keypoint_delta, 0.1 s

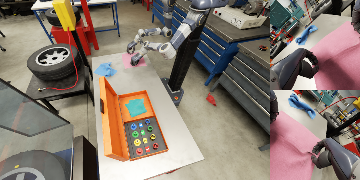R -49 804 1199, -2 100 -1, -98 -2 -21, 8, tips 16 39 121, 23 62 124, 6 63 123, -10 40 59, -21 40 54. L -6 803 998, -2 100 0, 98 1 21, 7, tips 16 -40 121, 23 -61 124, 6 -62 124, -10 -40 59, -21 -40 53. Base. Camera 817, -1 77 63, 100 1 0

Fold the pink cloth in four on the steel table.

R500505501508499502495499499t500493502i501503501m500501501r500500502l500500500 L500503500511500502492500498t499509503i501497501m500498501r500499502l500500501 B500500500
